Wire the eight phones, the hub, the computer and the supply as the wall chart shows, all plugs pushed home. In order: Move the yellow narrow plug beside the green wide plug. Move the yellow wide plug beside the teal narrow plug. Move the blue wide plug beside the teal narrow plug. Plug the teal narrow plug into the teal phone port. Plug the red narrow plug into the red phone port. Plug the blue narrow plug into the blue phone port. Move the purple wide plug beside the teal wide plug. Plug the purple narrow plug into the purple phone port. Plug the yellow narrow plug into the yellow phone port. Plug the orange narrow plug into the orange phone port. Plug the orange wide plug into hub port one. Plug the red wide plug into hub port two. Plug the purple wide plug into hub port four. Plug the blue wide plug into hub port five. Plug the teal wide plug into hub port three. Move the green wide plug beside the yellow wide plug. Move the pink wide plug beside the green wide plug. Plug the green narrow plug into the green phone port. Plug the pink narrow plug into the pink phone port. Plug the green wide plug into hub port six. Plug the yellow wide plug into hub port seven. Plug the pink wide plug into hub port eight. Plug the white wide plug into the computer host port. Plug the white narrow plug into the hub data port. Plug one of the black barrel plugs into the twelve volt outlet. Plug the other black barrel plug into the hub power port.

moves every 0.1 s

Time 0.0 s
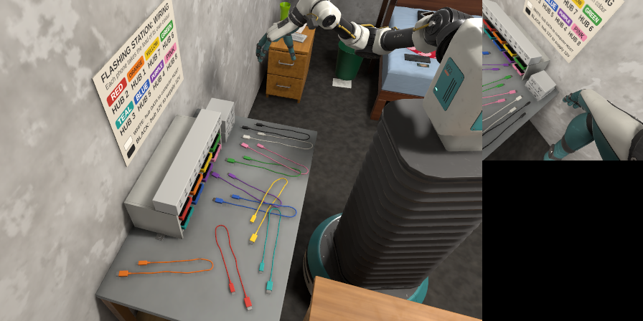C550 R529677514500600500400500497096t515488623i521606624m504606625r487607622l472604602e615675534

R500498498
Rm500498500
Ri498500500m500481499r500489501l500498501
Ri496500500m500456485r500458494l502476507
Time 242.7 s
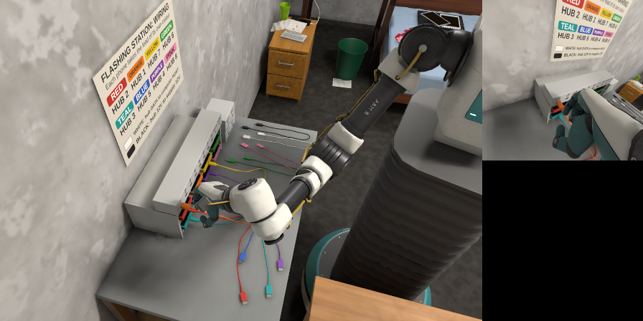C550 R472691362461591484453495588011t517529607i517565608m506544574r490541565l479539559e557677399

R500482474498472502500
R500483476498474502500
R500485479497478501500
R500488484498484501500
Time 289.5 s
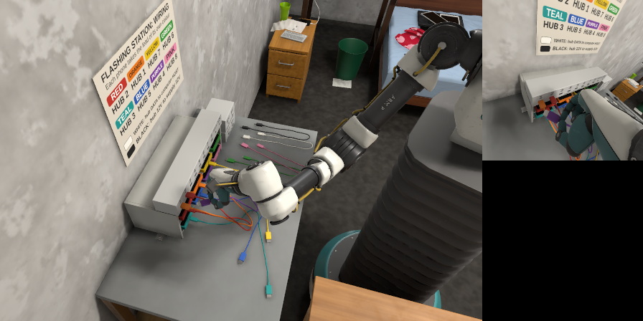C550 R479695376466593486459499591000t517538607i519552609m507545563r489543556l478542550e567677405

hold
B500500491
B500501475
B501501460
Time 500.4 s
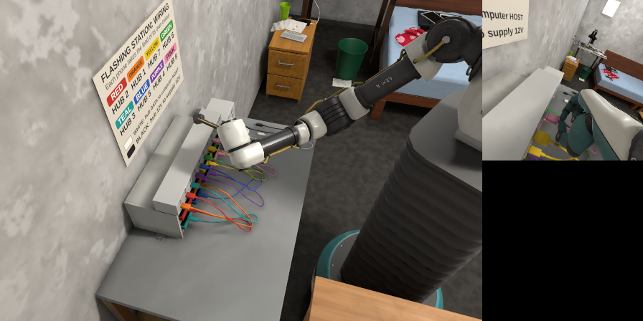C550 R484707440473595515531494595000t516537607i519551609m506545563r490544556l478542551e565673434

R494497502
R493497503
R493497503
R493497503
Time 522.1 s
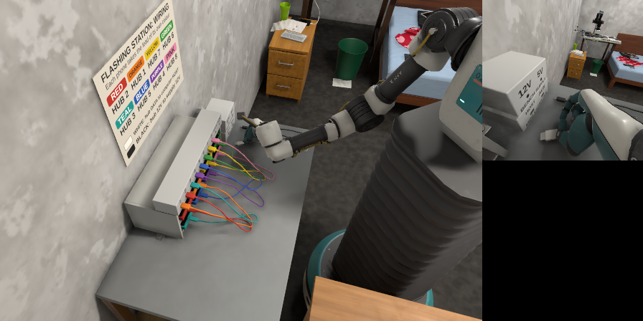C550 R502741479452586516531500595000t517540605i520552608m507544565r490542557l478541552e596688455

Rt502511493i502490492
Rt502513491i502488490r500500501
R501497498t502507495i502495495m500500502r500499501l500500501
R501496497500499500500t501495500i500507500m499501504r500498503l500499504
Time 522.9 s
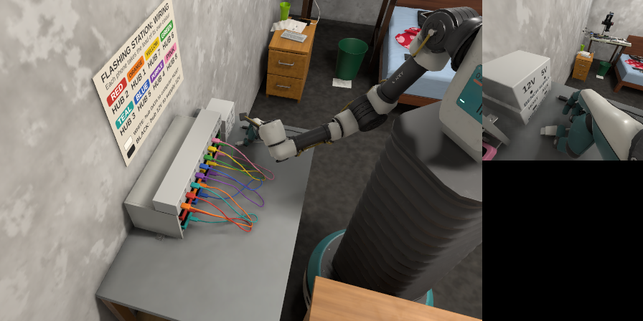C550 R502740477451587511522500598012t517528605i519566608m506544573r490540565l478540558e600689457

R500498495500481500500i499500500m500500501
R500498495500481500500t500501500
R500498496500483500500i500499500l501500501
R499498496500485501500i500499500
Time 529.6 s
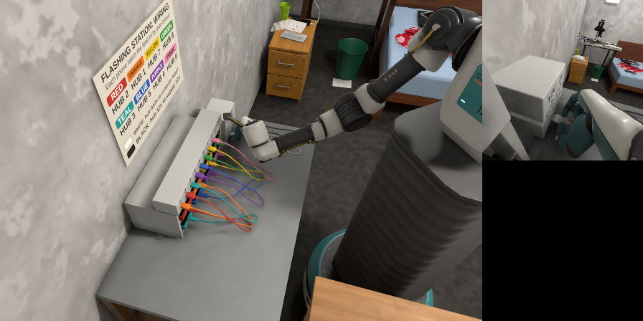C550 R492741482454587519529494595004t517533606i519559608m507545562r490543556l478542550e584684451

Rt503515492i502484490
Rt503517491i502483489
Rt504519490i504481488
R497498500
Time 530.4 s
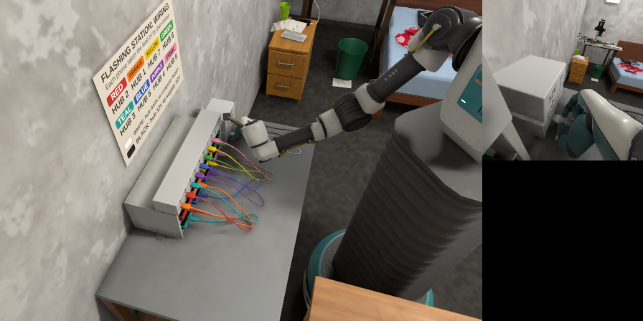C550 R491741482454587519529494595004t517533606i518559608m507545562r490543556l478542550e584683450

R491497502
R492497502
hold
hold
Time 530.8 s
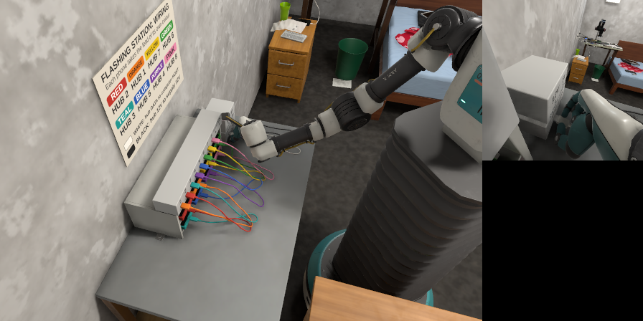C550 R490741482454587519529494595005t517532607i518559608m507545562r490543556l478542550e582683450

hold
hold
hold
hold
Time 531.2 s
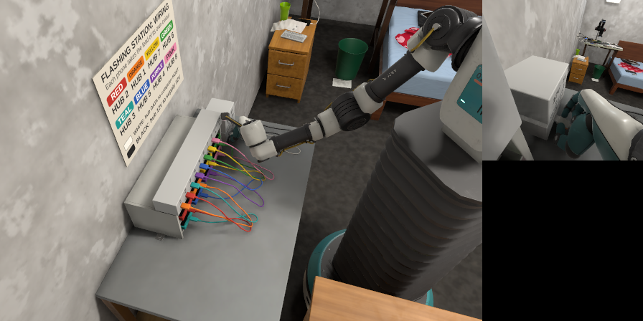C550 R490741482454587519529494595005t518532607i518559608m507545562r490543556l478542550e582683450

R498497500t503520488i504482488
R500497499
R502497499
R503498499
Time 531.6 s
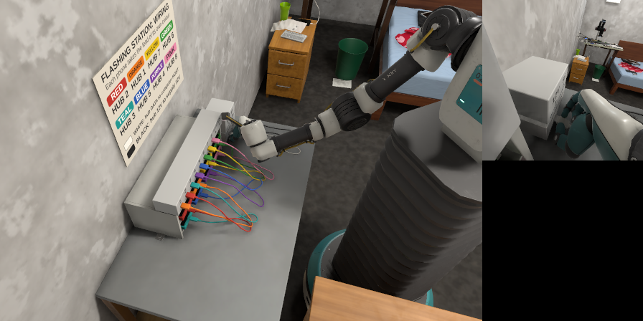C550 R490741482454587519529494596005t519532607i518558608m507545562r490543556l478542550e583683450

Rt502519489i503484490
Rt502514492i503488493
Rt501509495i501492496m500501499r500501499
Ri498491494
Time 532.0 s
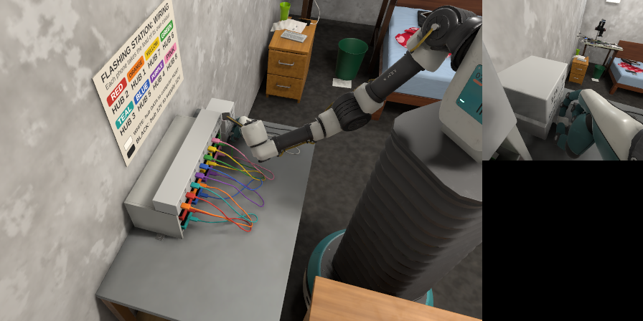C550 R490741482454587519529494596004t518533607i521558608m507546562r490543555l478542550e583683451

R501498499t502509495m500500501
Ri500491495r500500501
hold
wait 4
R502498500
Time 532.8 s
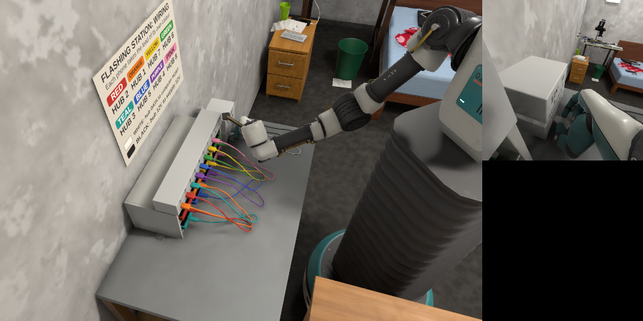C550 R490741482454587519529494595005t519532607i518559608m507545563r490543556l478542550e583683451

hold
hold
hold
R500498499499498500500
R500497499499497499500
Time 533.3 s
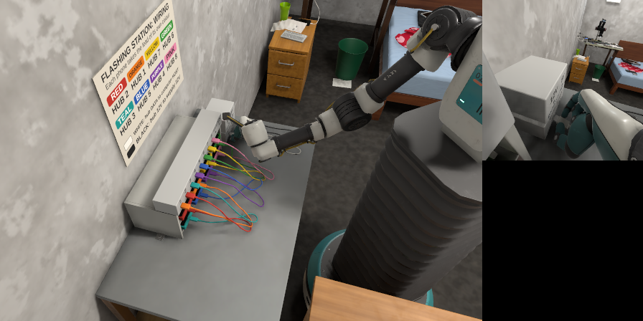C550 R491741482454587518528495596005t519532607i518559608m507545563r490543556l478542550e584683451

R501497500499497499500
R501497500499496499500
R501498500499496499500
R501497500499496499500
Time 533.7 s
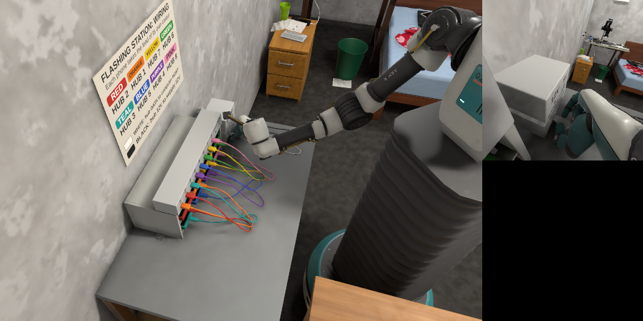C550 R491740482455588514523496597005t519532607i518559608m507545563r490543556l478542550e585684453

R501497500499496498500
R501497499499496498500
R501498499499496499500
R501498500499496499500
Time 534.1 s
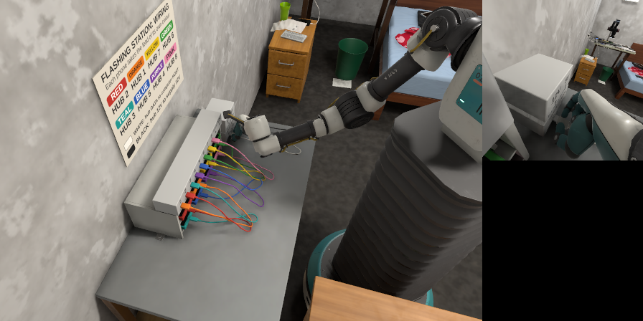C550 R491740482456589511518497598005t519532607i518559608m507545563r490543556l478542550e587684455

R501497500499496499500
R501497500499497499500
hold
hold
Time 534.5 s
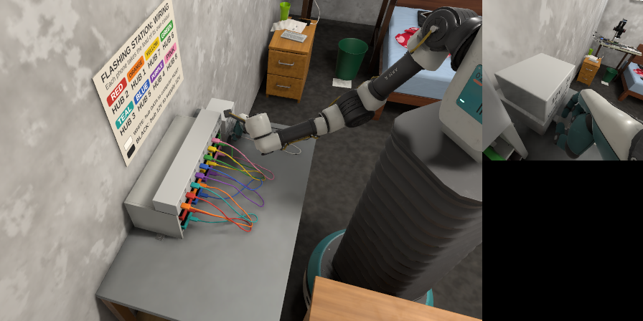C550 R491740482457590507513498599005t519532607i518559608m507545563r490543556l478542550e588685456

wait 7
R500498499
hold
R500497499
Rt500510494i501492496
R499498500
R498498500
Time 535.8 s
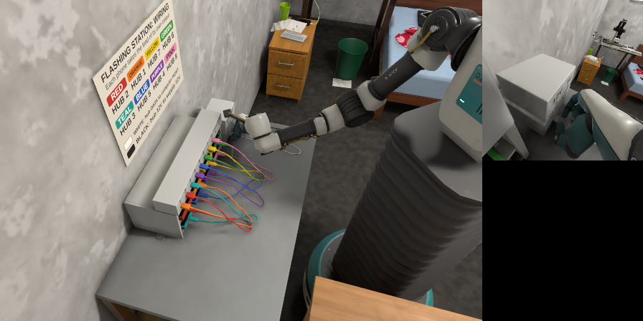C550 R490740482457590507513498599005t519532607i518559608m507545563r490543556l478542550e587684456

R497498500
R498498500
Rt501510494i502490494
R499498500t501512493i502488493
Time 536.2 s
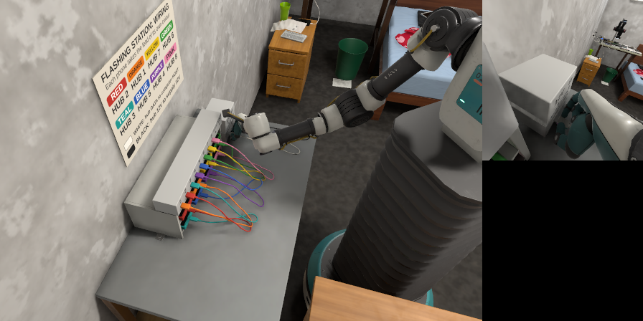C550 R490740482457590507513498599005t518533607i518559608m507545563r490543556l478542550e586684456

Rt502514492i503487492
Rt501516491i503485491
Rt502518489i503483489
R499498498500499500500t502519488i501481487
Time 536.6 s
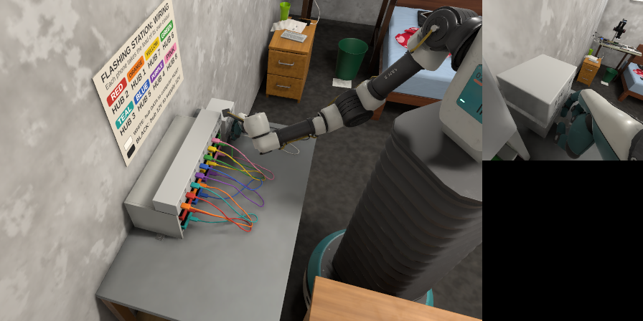C550 R489740483457590508513498599004t518533607i520559608m507545563r490543556l478542550e586684456

hold
Rt503519488
hold
hold
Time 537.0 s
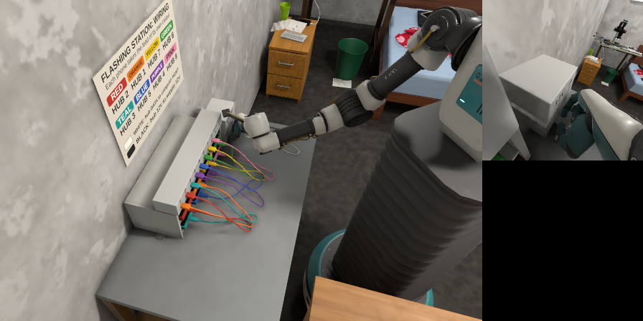C550 R489740482457590507513498599004t518533607i519559608m507545563r490543556l478542550e586684456

R499499499500502501500
R499499499500505503500
R499498499500506504500
R499498499500506505500
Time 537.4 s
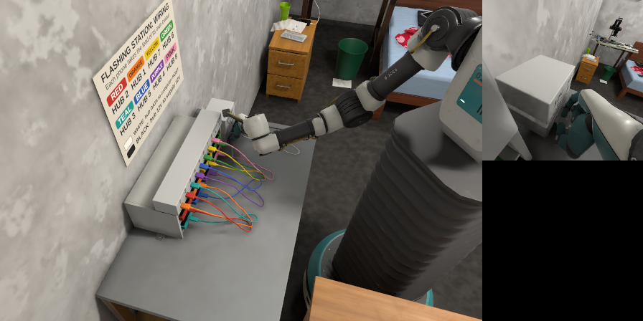C550 R489740482455589509517498599004t518533607i519559608m507545563r490543556l478542550e586684455

R499498499500506505500
R499498499500506504500
R498498499500505503500
hold
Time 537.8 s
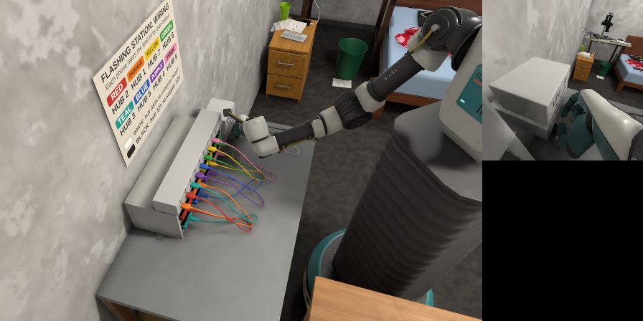C550 R489740482451586513526500597004t517533607i519559608m507545563r490543556l478542550e585684453

R497498500500501501500
R495498500
hold
R496497500
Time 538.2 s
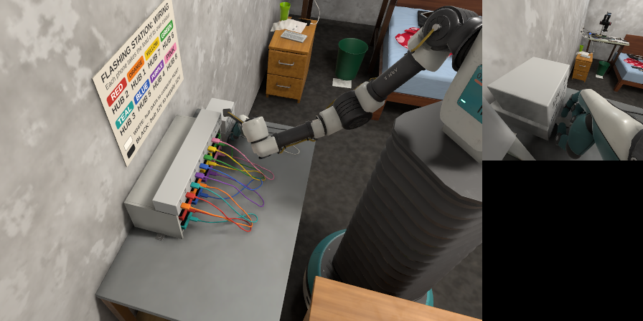C550 R489740482451586514527500596004t516533607i519559608m507545563r490543556l478542550e584683453

Rt505519488i503481487
hold
hold
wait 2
R496497500500502501500
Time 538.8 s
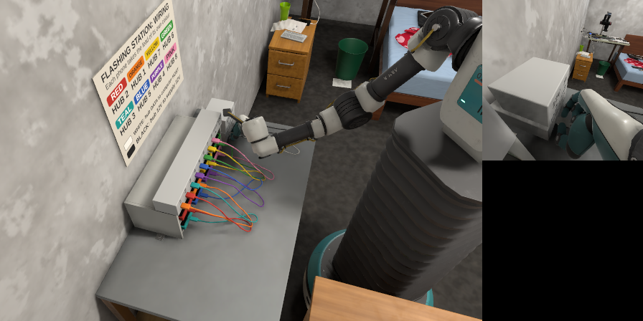C550 R489740482451586514527500596004t516533607i519559608m507545563r490543556l478542550e584683453

R495496499499504501500
R495496499498504501500
R495496499497502501500t507519488
R496497499501500500500
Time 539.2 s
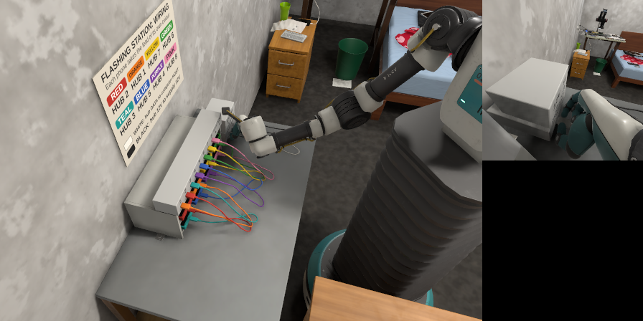C550 R489740482451586514531502595004t517533607i519559608m507545563r490543556l478542550e583683452

R497497499505500499500
hold
R497497500499500501500
hold
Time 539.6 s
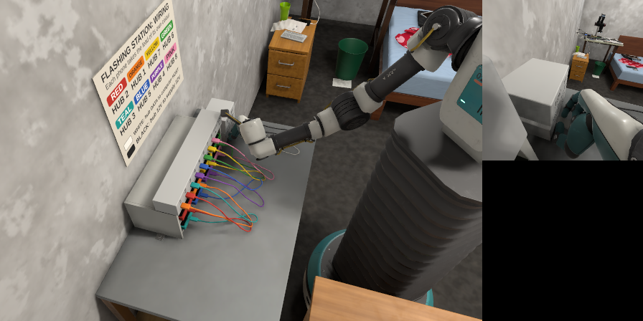C550 R488739482451586517531499595004t520533607i519559608m507545563r490543556l478542550e582682451

hold
hold
hold
hold
R498497500t501511495i502490495
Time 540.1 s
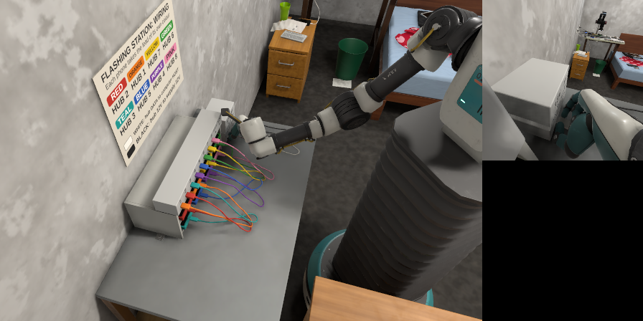C550 R488739482451586516531500595004t520533607i519559608m507545563r490543556l478542550e582683451

R499497500t499500500i500499500
Rt500497500i499502500
R501498500t501495501i499504500
R502499499t500495501i499506500
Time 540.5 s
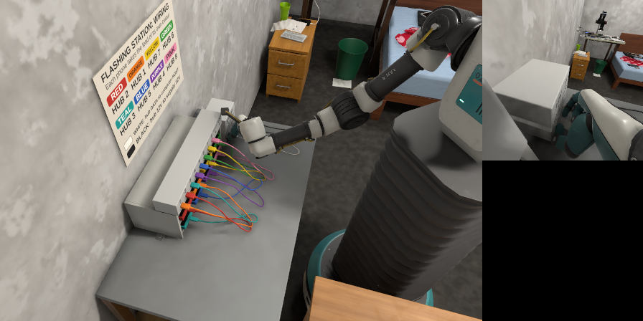C550 R488739482451586516531500595008t520530607i518561608m507545563r490543556l478542550e583683452

R503499498t499498500m500499505r500500503l500499501
R505499497500500499500t498500499m500498507r500498506l500499504
R507499497499499498500t498501499m500498508r500497507l501498507
R508499497499499498500m500500506r500499504
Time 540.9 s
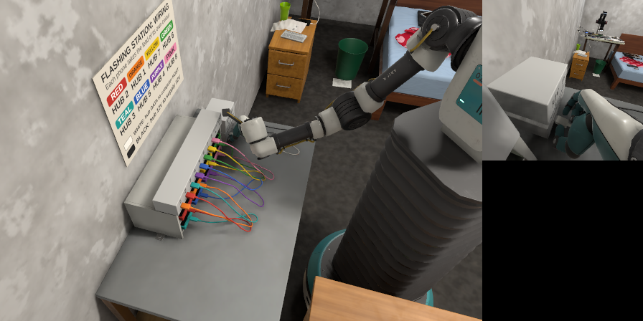C550 R490740481452586515530500595011t519528607i518565608m507543570r490541562l478541555e584683452

R507499497499499498500r500500502l500500502
R508500496500499497500m500501502r500500502l500500502
R508500496500498498500l500499502
R508500496499498498500l501499502
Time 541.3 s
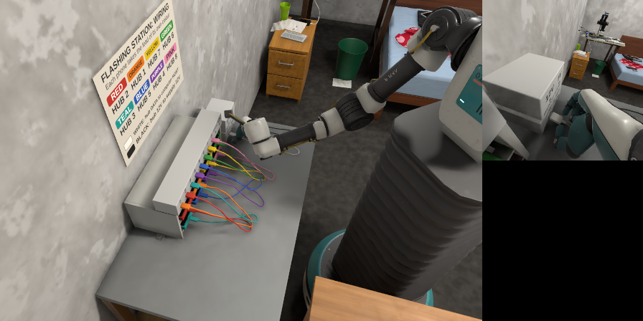C550 R493740480455588513528500596011t518528607i518565608m507544574r490541565l478539559e586685452

R506499497499499498500r500499501
R504499498
hold
hold
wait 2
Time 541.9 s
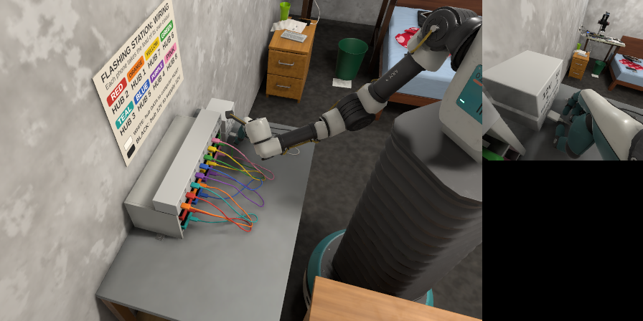C550 R494741479456589512528500596011t518528607i518565608m507544574r490540566l479539559e588685453

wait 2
R502499499t500505500i501494500
R502501499
Ri501494500
Rt499502500i500494500
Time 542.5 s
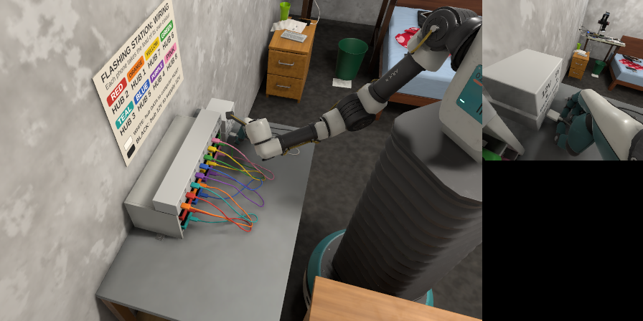C550 R494741479456589512528500596003t518533607i519558608m507544574r490540566l479539559e588685453

Ri500494500
Rt500502499i501494499
Rt500503499
Rt500504500
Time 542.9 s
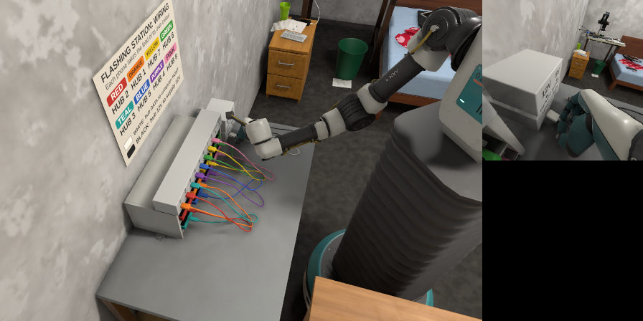C550 R494741479456589512528500596000t517536606i519553608m507544574r490540566l479539559e588685453

Rt500501500i500499500
Rt501505497i501494496m500500499r500500499l500500499
Rt502512493i503487492m500500497r500500497l500500498
Rt503517489i504483487l501500497
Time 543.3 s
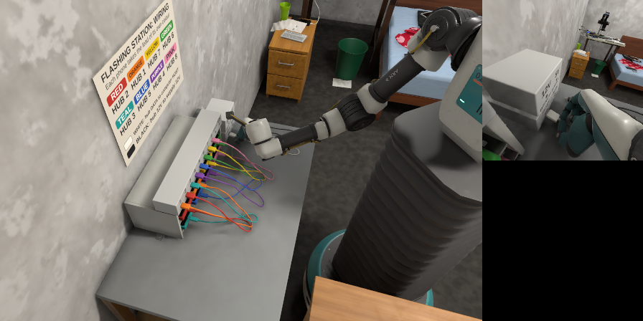C550 R495741479456589512528500596000t518537606i519552608m507544572r490540564l479539558e588685453

Ri504483487m500500497r500500497
Rt503519488i505481485m500500497r500500497l501501498
Rm500500497r500500497l500500498
Rm500500497r500500497l500500498
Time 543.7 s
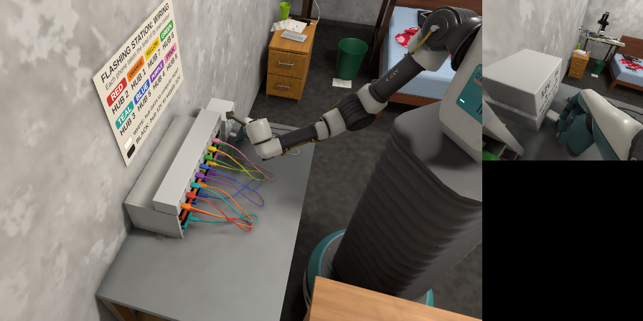C550 R495741479456589512528500596000t518538605i519552608m507544568r490540560l479539555e588685453

Rm500500497r500500497l500500498
R500496501
R500494503m500500497r500501498l500501498
R499494503
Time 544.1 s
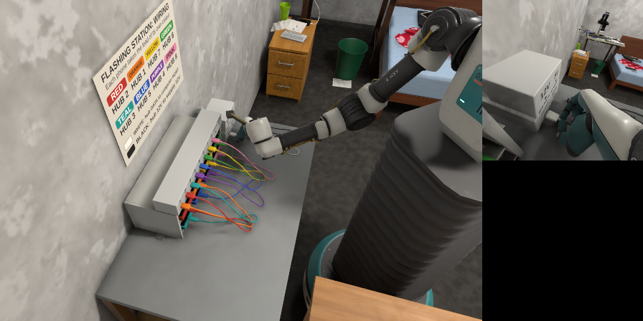C550 R495741480456589512528500596000t518538605i519552609m507544564r490540558l479540552e588685453

R497495502
R497496501501500500500m500501499r499501499l500501499
hold
hold
Rr500502499
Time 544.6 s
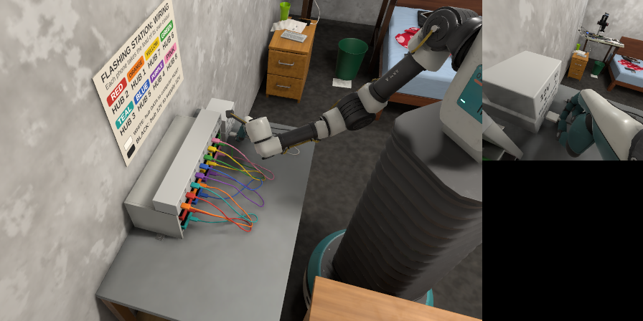C550 R495740480457589513528500596000t518538605i519552609m507545563r490541557l478541551e588685453

R495497501
R493496501
hold
R493495501
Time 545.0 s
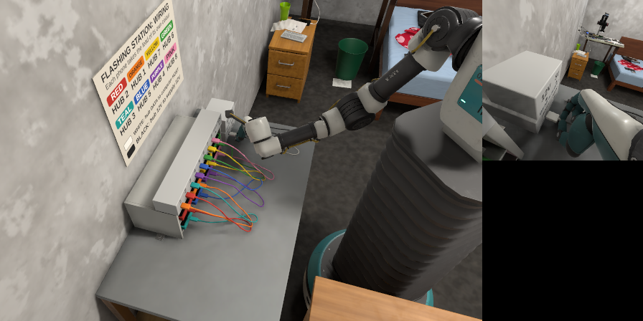C550 R495740480457589513528500596000t517538605i519552609m507545563r490543556l478541551e587685453

R493496502
R492496502
R494496501
R495495500
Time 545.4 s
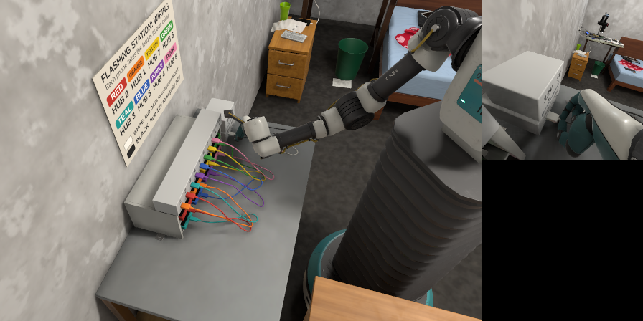C550 R494741481457589513528500596000t517538605i519552609m507545563r490543556l478541551e586684453

hold
hold
R496495499t502516490i504483487r500500501
R497495499t502507496i502494493m499500503r500498503l500499501
